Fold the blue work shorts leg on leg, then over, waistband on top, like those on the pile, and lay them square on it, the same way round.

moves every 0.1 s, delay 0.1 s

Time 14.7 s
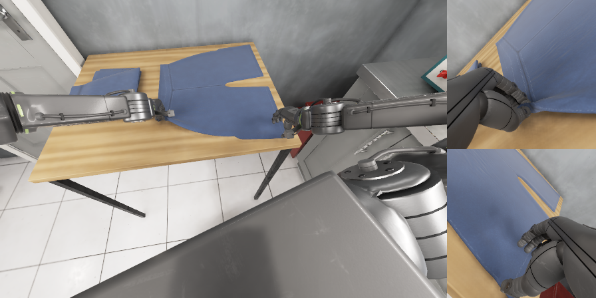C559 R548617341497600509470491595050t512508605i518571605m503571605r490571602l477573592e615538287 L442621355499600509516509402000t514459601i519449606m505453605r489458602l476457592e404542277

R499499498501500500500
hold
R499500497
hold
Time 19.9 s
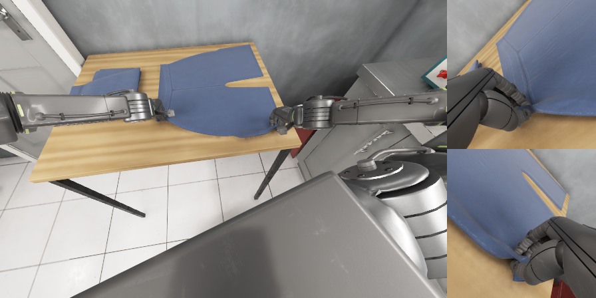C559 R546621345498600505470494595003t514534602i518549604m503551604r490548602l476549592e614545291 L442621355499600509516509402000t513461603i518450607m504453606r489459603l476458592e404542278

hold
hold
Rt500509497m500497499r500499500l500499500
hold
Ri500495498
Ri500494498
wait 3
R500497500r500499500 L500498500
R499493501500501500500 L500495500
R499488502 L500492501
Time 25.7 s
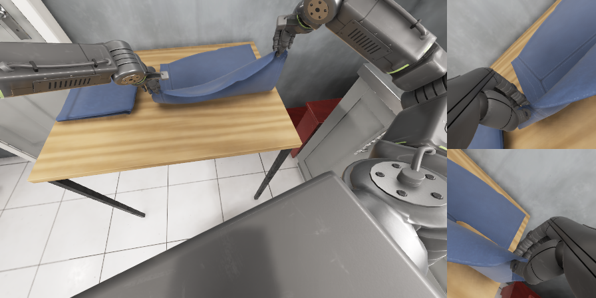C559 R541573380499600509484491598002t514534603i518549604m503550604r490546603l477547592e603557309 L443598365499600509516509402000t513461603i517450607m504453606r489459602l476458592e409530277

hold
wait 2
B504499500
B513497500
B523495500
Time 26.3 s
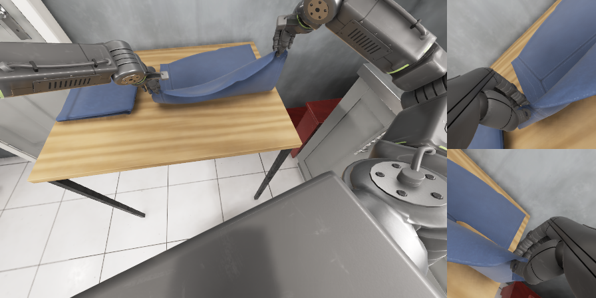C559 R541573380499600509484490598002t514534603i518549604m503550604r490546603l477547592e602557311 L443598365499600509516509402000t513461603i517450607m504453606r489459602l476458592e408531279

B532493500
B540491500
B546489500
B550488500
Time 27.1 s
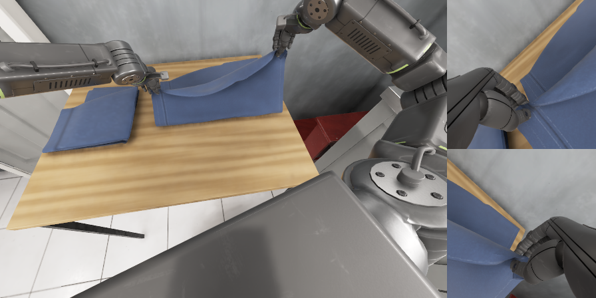C559 R541573380499600509484491598002t513534603i518549604m503550604r490546603l477547592e603557309 L443598365499600509516509402000t513461603i517450607m504453606r489459602l476458592e409531277

B545490500
R500498497500500500500 B539491500
B531493500
B522495500
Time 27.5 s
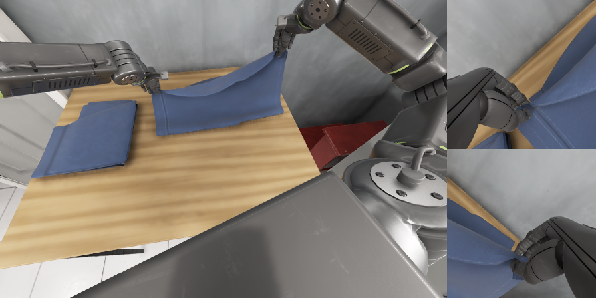C559 R541573379499600509484491598002t513534603i518549604m503550604r490546603l477547592e603556308 L443598365499600509516509402000t513461603i517450607m504453606r489459602l476458592e409530276

B513497501
hold
hold
R500498498
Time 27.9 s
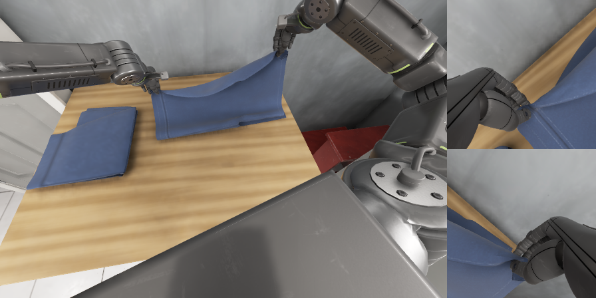C559 R541573379499600509484491598002t513534603i518549604m503550604r490546603l477547592e603556308 L443598364499600509516509402000t513461603i517450607m504453606r489459602l476458592e409530276

hold
hold
hold
hold
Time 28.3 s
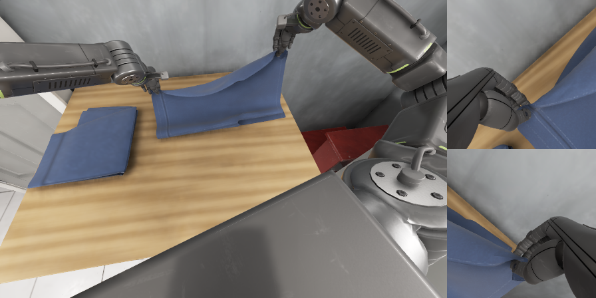C559 R541573380499600509484491598002t513534603i518549604m503550604r490546603l477547592e603557309 L443598365499600509516509402000t513461603i517450607m504453606r489459602l476458592e409530277

L500498498
hold
hold
hold
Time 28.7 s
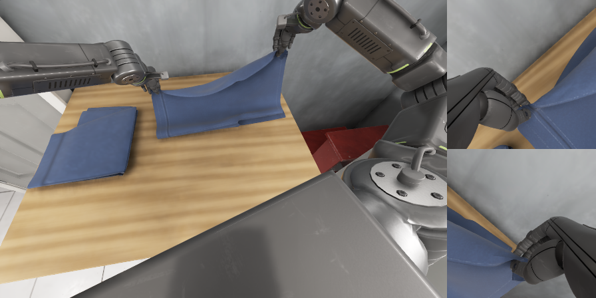C559 R541573380499600509484491598002t513534603i518549604m503550604r490546603l477547592e603557309 L443598365499600509516509402000t513461603i517450607m504453606r489459602l476458592e409530277

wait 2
R499503503 L499501499
R499508509500501500500e497500504 L499504501
R498514515500502500500 L499506502
R498517518 L500508503e501513505
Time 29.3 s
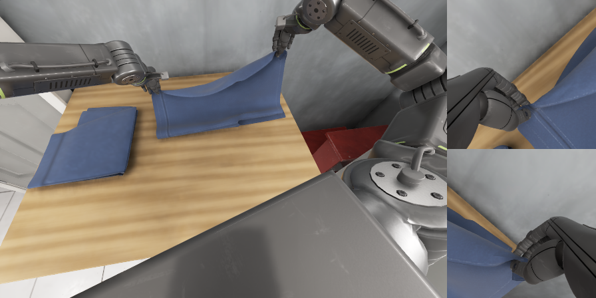C559 R541574381499600509484491598002t513534603i518549604m503550604r490546603l477547592e602557310 L443598366499600509516509402000t513461603i517450607m504453606r489459602l476458592e409531278

R497520521500503500500 L500509504e500516505
R497521522 L499510504e500517505
R497523524501503500500 L499511504
R497525525501503500500 L499512504
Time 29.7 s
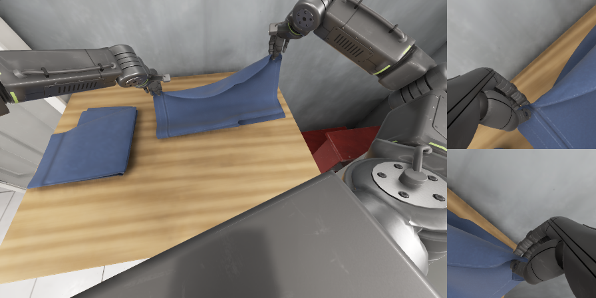C559 R540582389499600508487492599002t513534603i518549604m503550604r490546603l477547592e598559314 L443602367499600509516509402000t513461603i517450607m504453606r489459602l476458592e409536279

R497528525501503500500 L500512504
R497529525500503500500 L500512504e503515505
R497530524501503500500 L499513503e501518504
R497531523501503500500 L499513503e501519504
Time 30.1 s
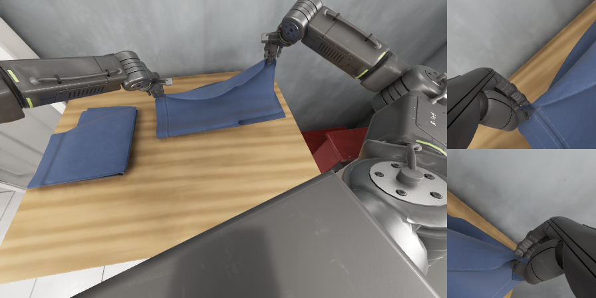C559 R539591398499600508490492599002t513534603i518549604m503550604r490546603l477547592e593564317 L443606369499600509516509402000t513461603i517450607m504453606r489459602l476458592e410540280

R497531522501503500500 L499513502e502517504
R496531521501503500500 L499512502
R496530519501503500500 L500513501
R497530517501503499500 L500512501
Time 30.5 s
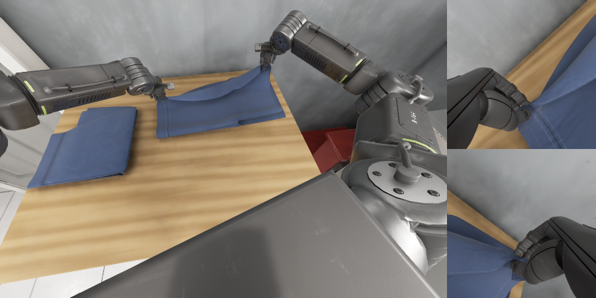C559 R538601405499600508493492599002t513534603i518549604m503550604r490546603l477547592e589567320 L443610370499600509516509402000t513461603i517450607m504453606r489459602l476458592e410544281

R498528515 L500511501
R498526514500502500500 L500510500
R498522512500502500500 L500509500
R498518510 L500508500
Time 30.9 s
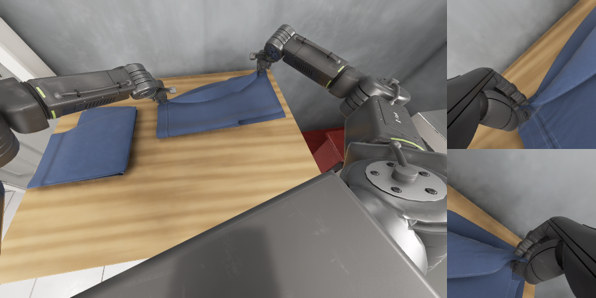C559 R538612412500600508496492600002t513534603i518549604m503550604r490546603l477547592e583572323 L443615371499600509516509402000t513461603i517450607m504453606r489459602l476458592e411547282

R498512506
R499505503501501500500
R499501500
hold
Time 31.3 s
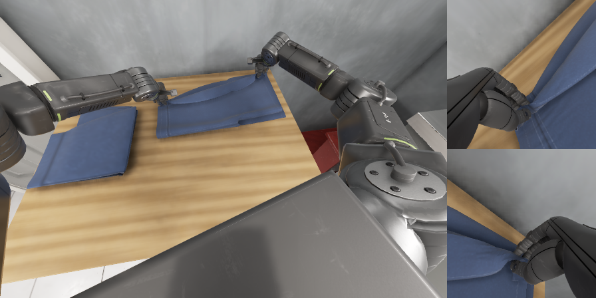C559 R537616414500600508497492600002t513534603i518549604m503550604r490546603l477547592e580573323 L443617371499600509516509402000t513461603i517450607m504453606r489459602l476458592e411548282

hold
R500499500l500501500 L500500500t501491497i500512496m500504498
R500499501t500500499i500501500m500503501r499506501l499506501 L499500501t501501500i500504499m500497500r499492501l498493502
R500499502t500485502i500513501m500514501r500514501l498517502 L499500502t500521503i500487500m500486501r499481502l498482503
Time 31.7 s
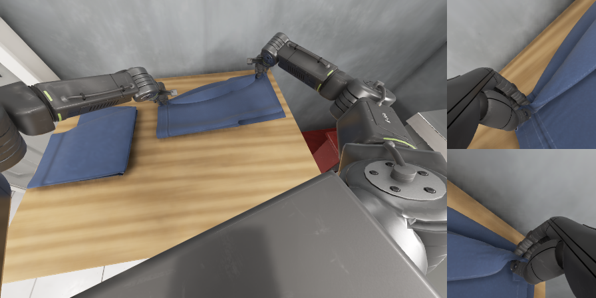C559 R537616414500600509498491600003t513534603i518549604m503551604r489547603l477549592e580573324 L443617372499600509516509402000t513462603i518450607m503452606r489458603l476456593e412549282

R499499502t500474502i500521501m500516501r500523500l499520501 L499499502t500534502i499476499m500477500r498468500l499471500
R499499502t500476501i500519500m500516500r501517499l501518499 L499499503t500531501r501477499l501477498
R499499502i500511500m500510500l501511498 L499499503i500485499m500485499
R500499502r500506499l501506499 L499500502i500494499m500492499r502493499l502492497
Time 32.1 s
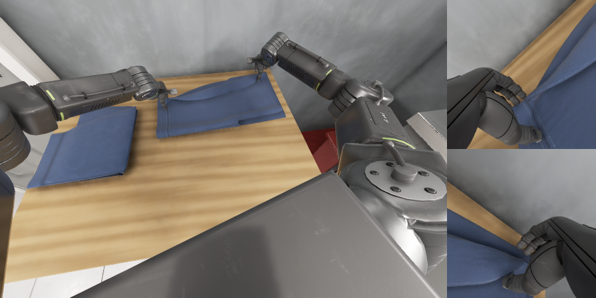C559 R537616415500600509498491600045t513511604i518569605m503568605r490568603l476570593e579573324 L443617373499600509516509402051t513493605i518428606m503430606r488429603l475429593e412549283

R500499502 L499500502
R499499502 L499500502
R499499502 L499499503
R500500502l500501499 L499499503l500497499
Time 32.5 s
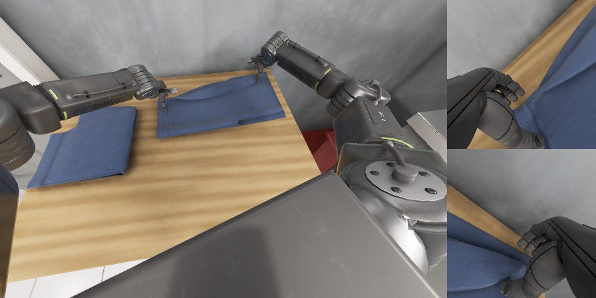C559 R537616417500600509498491600051t513507604i518571606m503572605r490572602l477574592e578573325 L442617374499600509516509402061t513497605i518424605m503424605r490424603l477426592e413550283

R500500502 L499499503
R499500502l500500499 L499500502
R499499502 L499500502
R499499502l500499500 L499499502
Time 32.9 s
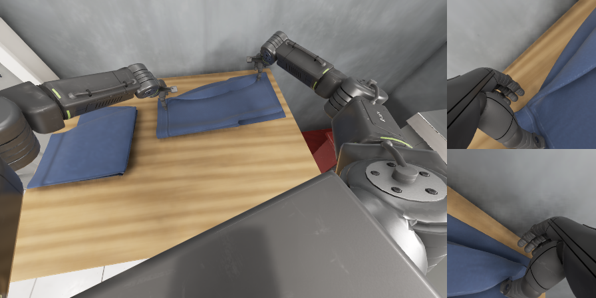C559 R537617418500600509498491600052t513507604i518571606m503572605r490572602l477574591e577573325 L442617376499600509516509402061t513497605i518424605m503424605r490424602l477424591e414550284

R500499502 L499499502
R500499501l500500501 L499499502
R500499500 L499499503
L499499503
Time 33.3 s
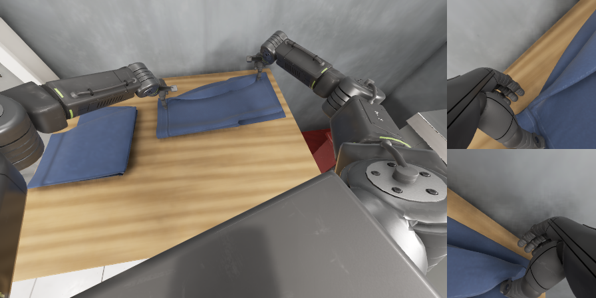C559 R537617419500600509498491600052t513507604i518571606m503572605r490572602l477574592e576574326 L442617377499600509516509402061t513498605i518424605m503424605r490424602l477424591e415551284

L499499502
R500499499 L499500502
L499500502
R499500499
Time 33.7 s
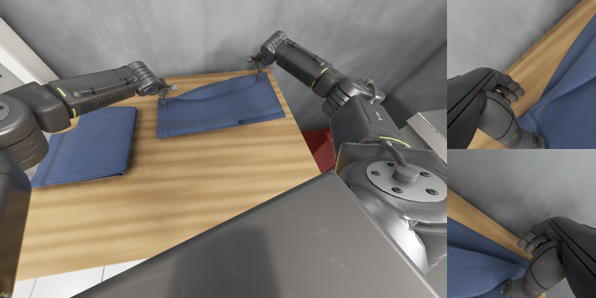C559 R537617419500600509498491600052t513507604i518571606m503572605r490572602l477574592e576574326 L442617378499600509516509402061t513498605i518424605m503424605r490424602l477424591e416552285

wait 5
R500498498
hold
hold
hold
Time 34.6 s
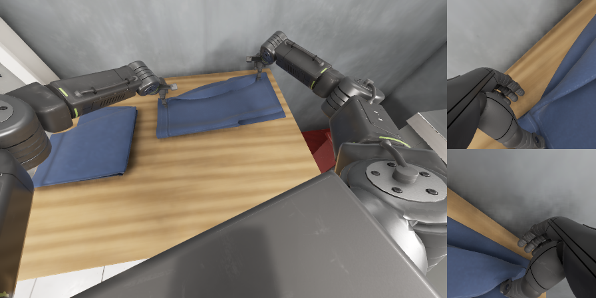C559 R537617419500600509498491600052t513507604i518571606m503572605r490572602l477574592e576574326 L442617379499600509516509402061t513498605i518424605m503424605r490424602l477424591e417552285

R499498501t500504501i500498500m500497500r500497500l500499500
R498497504t500506501i500496500m500495500r500495500l500496500
R498496506i500496500m500495500r500495500
R498496506t500501500i500499500m500499500r500495500l500496499
R498497506t500505499i500497499m500499499r500494500l500494500
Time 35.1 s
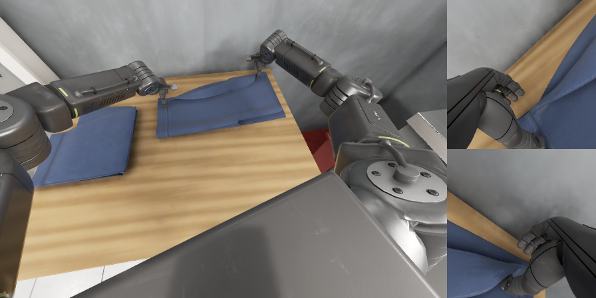C559 R537617420500600509498491600043t513512605i518568606m503567605r490568602l477570592e574573326 L442617379499600509516509402061t513498605i518424605m503424605r490424602l477424591e417552285

R499497506t500501500i500498500m500499500r500499500l500499500
R498496507t500504500i500497500m500498500r500496500l500496500
R498495506t499499500i500499500m500499500r500502500l500502500
R498492503501499500500
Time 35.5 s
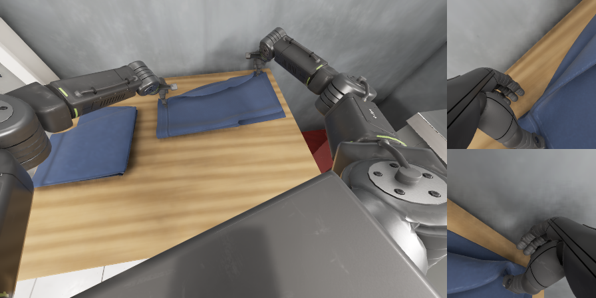C559 R536616423500600509498491600038t513515605i518565605m503566605r490563602l477565592e570573328 L442617379499600509516509402061t513498605i518424605m503424605r490424602l477424591e417552285

R498488500t500498500i500501500
R498484498502498500500
R498482497502498500500m501503500
R498481496503498500500
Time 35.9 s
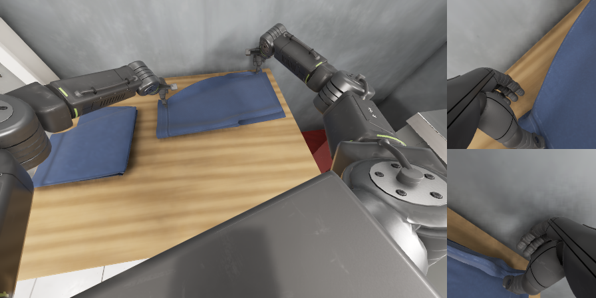C559 R536613424500600510497490599039t513513605i518566605m503564605r490566602l477568592e571572328 L442617379499600509516509402061t513497605i518424605m503424605r490424602l477424591e417552285

R498481496503498500500m501502501
R497482496502497500500
R498483496502497500500
R499488497m499499500
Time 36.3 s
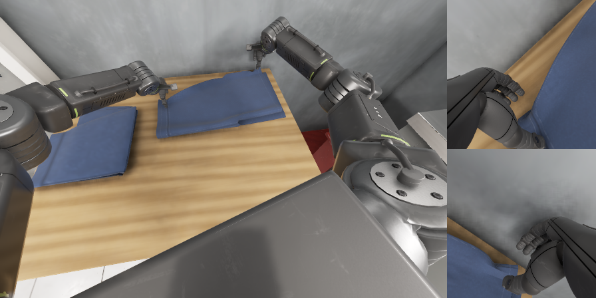C559 R535607423499599513494487599040t513513605i518566605m504567606r490566602l477568592e574570328 L442617379499600509516509402061t513497605i518424605m503424605r490424602l477424591e417552285

R499493497
hold
hold
hold
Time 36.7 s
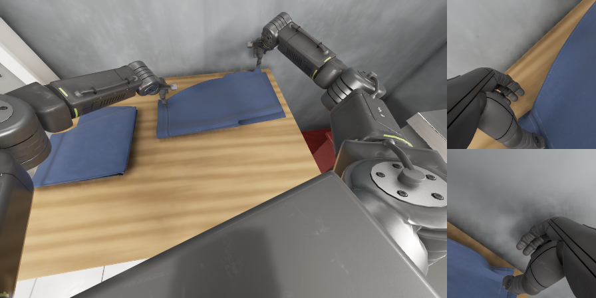C559 R535604423499599514492486599040t513513605i518566605m503566606r490566602l477568592e574570327 L442617379499600509516509402061t513497605i518424605m503424605r490424602l477424591e417552285

R498498496500497500500 L502494497500502501500t500506500i500494500m500493500r500493500l500493497
R496498494500494499500 L504490495500505501500t500512499i500488499m500488500r500488500
R495497491500491499500 L507486493499507501500t500512498i500489499m500488500l499490495
R494497490499489499500t500497500i500502500m500502500r500503500l500502500 L508484492499508500500i500493499r500492499e496488497
R494497489499487499500t500492500i500508500m500508500r500508500l500508499 L509482491499508500500
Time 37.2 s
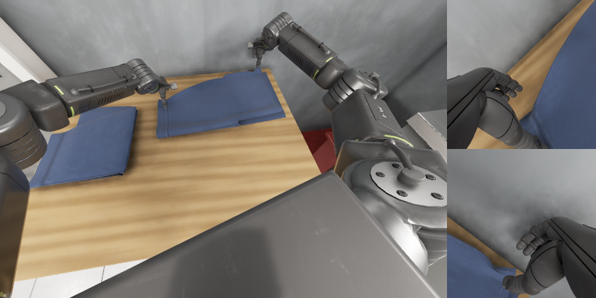C559 R534604422499599514487486598040t513513605i518566605m503566606r490566602l477568592e575570327 L443615378498600509512509401081t513508604i518413605m503413606r490414603l477417588e416551285

R493497488499486499500t500487500i500513500m500513500r500513500l500512498 L510481490499509501500t500501500r500498500
R492497487499485499500t500483500i500516500m500516500r500514500l500513496 L512481490499510501500
R491497486499484499500t500483498i500513499m500516499r500513500l500512495 L514482489499511501500
R490498486499483498500l500508496 L516483488499513501500
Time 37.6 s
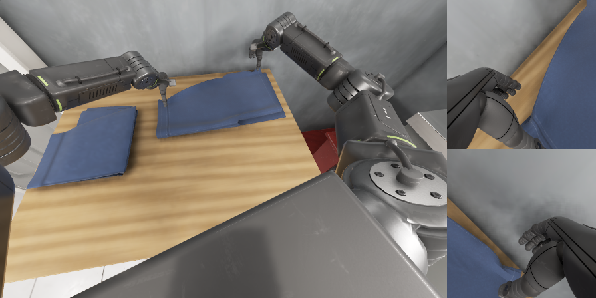C559 R532604418498599512472488595066t513500605i518579606m503579606r490579602l476580590e578570326 L446609375498600508502508400081t513511603i518411604m503411605r490410602l476414587e414546283

R490498486499482498500t500495499i500505499r500507500 L518484487500515500500l500498499
R489498486499482498500 L521486487500517500500
R488498486499481499500 L523488486500519501500
R488499487499481499500 L525490486499519501500
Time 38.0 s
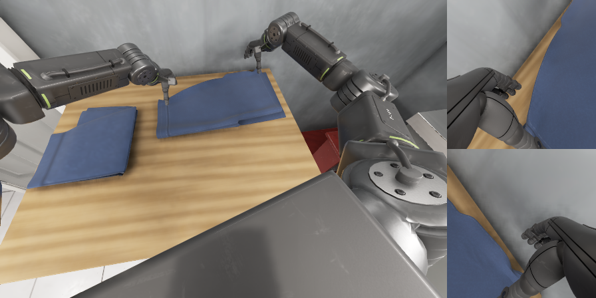C559 R528603414498599511453490587080t513489603i518589604m503589605r490589602l476588586e579570325 L452604372499600507485507401081t513511603i518411604m503411605r490410602l476413586e412543282

R487499487499480498500 L527492486499519501500
R486500488500480498500 L529495486499520501500e505500503
R485500488501480498500 L531497486500520501500
R485501489501480499500 L532499486500520501500
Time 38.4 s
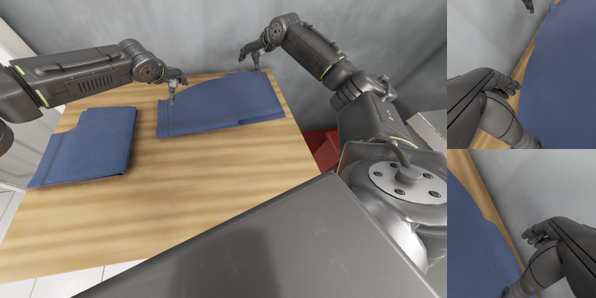C559 R524603410498600510434492574080t513489603i518589604m503589605r490590602l476588586e579570325 L461601367499600507463506407081t513511603i518411604m503411605r490410602l476412586e412543282

R484501489500480499500 L533501486500520501500
R484502490500480498500 L534502487499520501500
R483503491501479498500 L534504488499520501500
R483503491501479498500 L533505489499520500500
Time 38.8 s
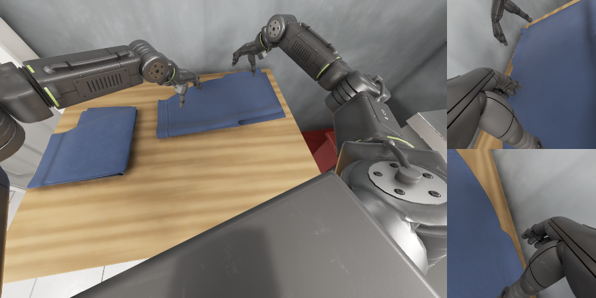C559 R519604407498600509418493557080t513489603i518589604m503589605r490590602l476588586e576571326 L472602363498600507442505418081t513511603i518411604m503411605r490410602l476412586e414544284

R483503492501480498500 L533506490500520500500
R483503492501481498500e481498508 L532506491500520500500
R483504493501481499500e480497508 L531507492501520501500
R483504493500481499500 L529507493501520501500
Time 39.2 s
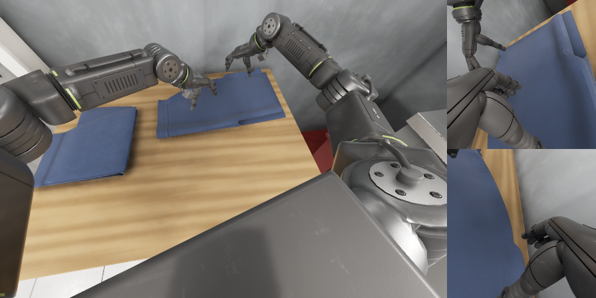C559 R514606404498599510407494536080t513489603i518589604m503589605r490590602l476588586e571571328 L484604360499600506425503434081t513511603i518411604m503411605r490410602l476412586e419549286

R483504494500482499500 L528507494501519501500
R484504494500483498500 L527506495500519500500e525524507
R485504494501483498500 L526506495500518500500
R485504494501484498500 L524507496500517500500
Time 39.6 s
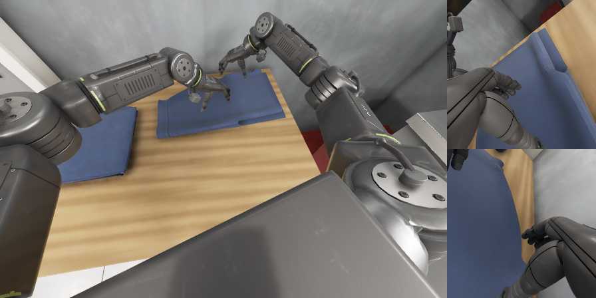C559 R508608403497599510401495515080t513489603i518589604m503589605r490590602l476588586e564571331 L493606359499600507412503453081t513511603i518411604m503411605r490410602l476412586e426555289

R486504494501485499500 L522506496501516501500
R487503495501486499500 L520506497501515501500
R488502496501487499500e476491506 L519505497501513501500
R488502496500488498500e476489505 L517505497500512500500
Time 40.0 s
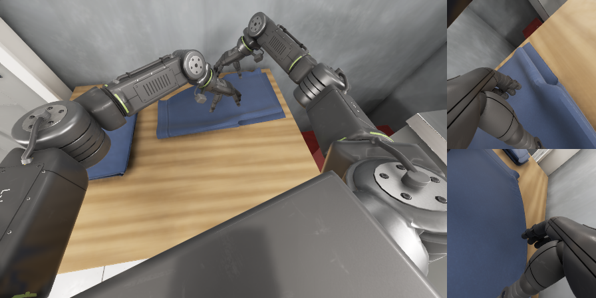C559 R503610402496599510400497497080t513489603i518589604m503589605r490590602l476588586e557570332 L501609358500600507404502471081t513511603i518411604m503411605r490410602l476412586e435561290

R490502496500490499500e479488504 L515503497500511500500
R494501497500494499500e484493502 L510502498
L505500498
hold
